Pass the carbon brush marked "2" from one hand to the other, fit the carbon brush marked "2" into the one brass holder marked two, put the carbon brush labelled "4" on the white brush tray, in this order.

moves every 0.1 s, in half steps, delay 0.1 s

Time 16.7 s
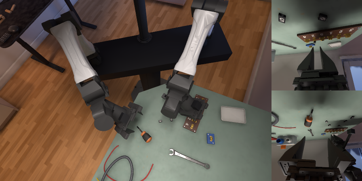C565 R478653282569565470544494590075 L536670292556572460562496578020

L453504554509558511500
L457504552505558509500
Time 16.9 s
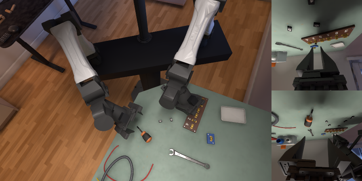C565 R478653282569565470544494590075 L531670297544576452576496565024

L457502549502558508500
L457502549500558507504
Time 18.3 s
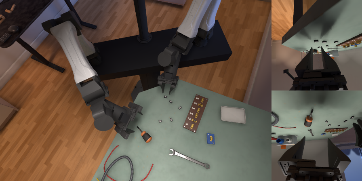C565 R478653282569565470544494590075 L509677320476569432594499467028

hold
hold
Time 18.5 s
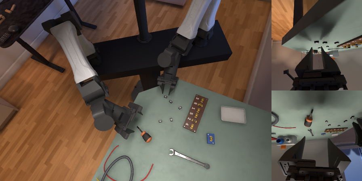C565 R478653282569565470544494590075 L509677320476569432594500466028

hold
L499514494500500500500
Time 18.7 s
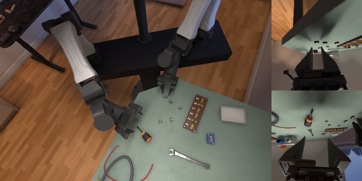C565 R478653282569565470544494590075 L509678320476569432594500466028

L493524485
L495528489
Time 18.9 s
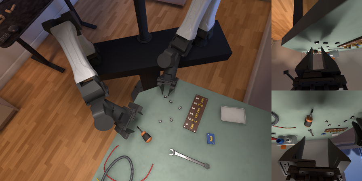C565 R478653282569565470544494590075 L509681319476569432594499466028

L500522496
L499512498
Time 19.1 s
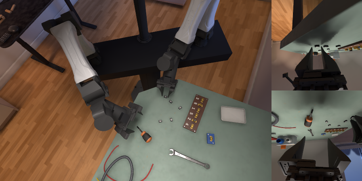C565 R478653282569565470544494590075 L509682319476569432594499467028

L502508499
hold
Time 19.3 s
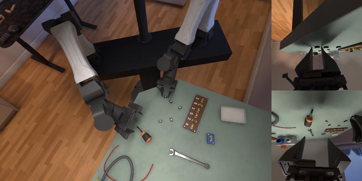C565 R478653282569565470544494590075 L508682318476569432594500467028

hold
hold
L503504501502502499497
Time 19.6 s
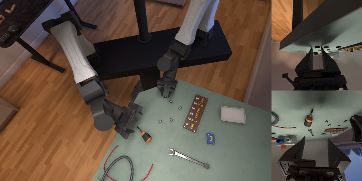C565 R478653282569565470544494590075 L508682318476569432594500467028

hold
L504504502502500499497
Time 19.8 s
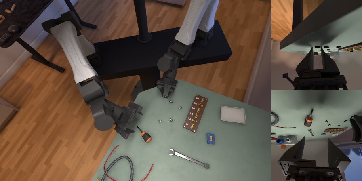C565 R478653282569565470544494590075 L508682318475569432594500466022

hold
L503506501502500499497
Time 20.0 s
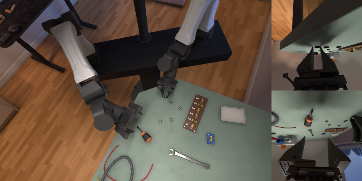C565 R478653282569565470544494590075 L508682318475569432594500466022

hold
L504504502502500499497
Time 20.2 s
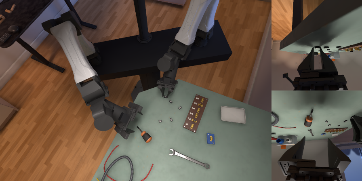C565 R478653282569565470544494590075 L508682318475569432594500466016

hold
L504504502502500499497
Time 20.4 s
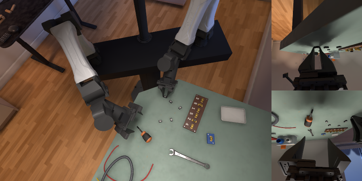C565 R478653282569565470544494590075 L508682318475569432594500466015

hold
L504506502502500499497
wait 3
L504482502500500500500
L509460499
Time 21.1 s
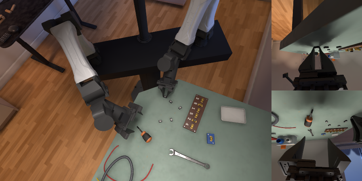C565 R478653282569565470544494590075 L508682319475569432594500466015

L524446490500498500500
L541448480501496502500
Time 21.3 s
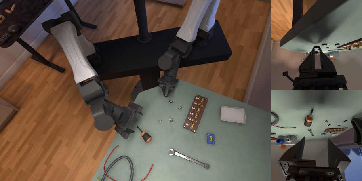C565 R478653282569565470544494590075 L512676317476569432594500467015

L571464474503494501500
L593482469504492500500
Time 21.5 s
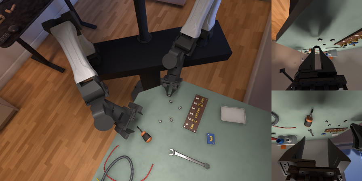C565 R478653282569565470544494590075 L519672314478570432595500469015

L603494465504492500500
L604498463503492501500
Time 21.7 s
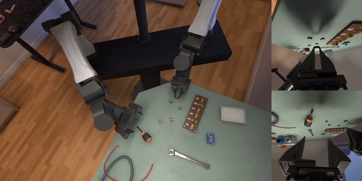C565 R478653282569565470544494590075 L527672312479570432596501472015

L599498463503492501500
L596498465503492501500
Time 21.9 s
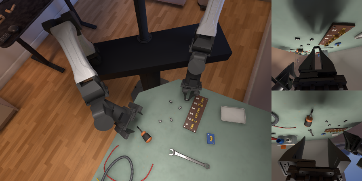C565 R478653282569565470544494590075 L539672307482571432597501475015

L597498462503494501500
L600498460501494502500
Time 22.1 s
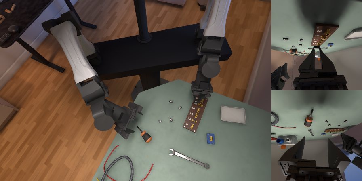C565 R478653282569565470544494590075 L546672304483572432597501477015

L602498459499492503500
L600498460498492504500
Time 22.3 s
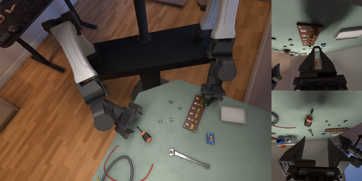C565 R478652282569565470544494590075 L559671299485571431598502481015

L599498463497492502500
L599500466497492502500
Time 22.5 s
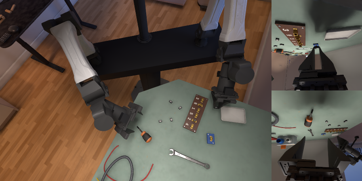C565 R478652282569565470544494590075 L566671297486570430598503482015

L586508469497492502500
L569518472497494502500
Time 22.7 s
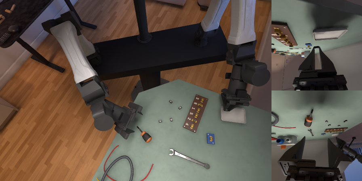C565 R478652282569565470544494590075 L575671293487569429599503485015

L540530485
L515534498
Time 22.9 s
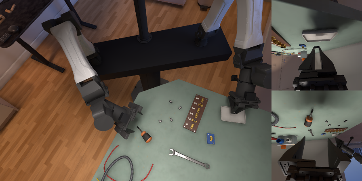C565 R478652282569565470544494590075 L580675292488569428599504487015

L504524502
L501512502
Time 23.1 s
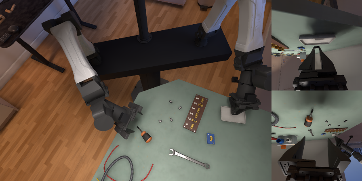C565 R478652282569565470544494590075 L580677292488569428599504487015

hold
L500504500
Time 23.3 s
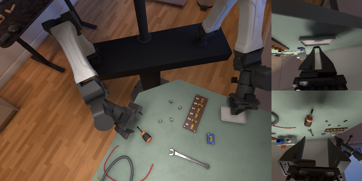C565 R478652282569565470544494590075 L580677292488568428599503487015

hold
hold
L501514502
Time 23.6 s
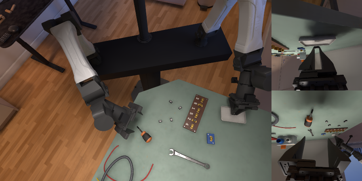C565 R478652282569565470544494590075 L580677292488568428599503487015

L502524503499502498500
L502526503
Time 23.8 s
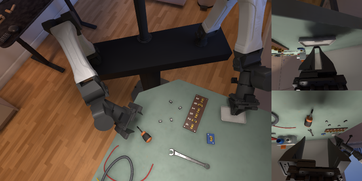C565 R478652282569565470544494590075 L580679292488568428599503486015

L503520501498502501500
L503512498
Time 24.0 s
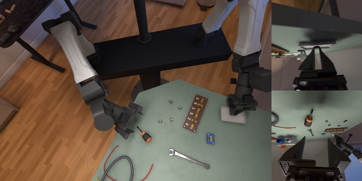C565 R478652282569565470544494590075 L580681292488568428599503486015

L503508501
hold
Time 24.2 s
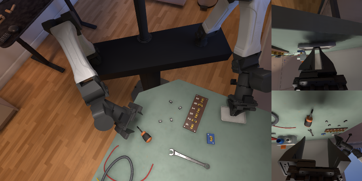C565 R478652282569565470544494590075 L581681292487567427599503486015

hold
L499506503502500499511
hold
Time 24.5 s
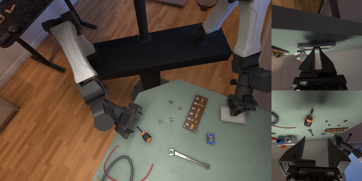C565 R478652282569565470544494590075 L580681292487567427599503485016

hold
hold
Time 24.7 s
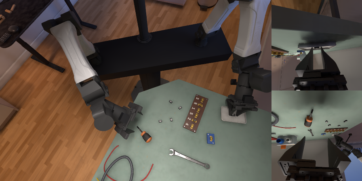C565 R478652282569565470544494590075 L581681292488567427599503486026

L501492502500500500504
L500468500
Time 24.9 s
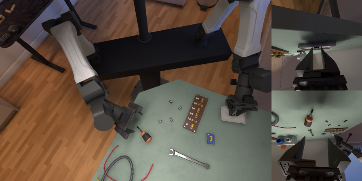C565 R478652282569565470544494590075 L580681292487568427599503486030

L495444503498500501513
L496428512494500501500
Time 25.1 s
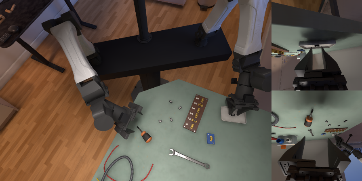C565 R478652282569565470544494590075 L580675293487567427599503486043

L495428526491500501517
L491436538491500501500
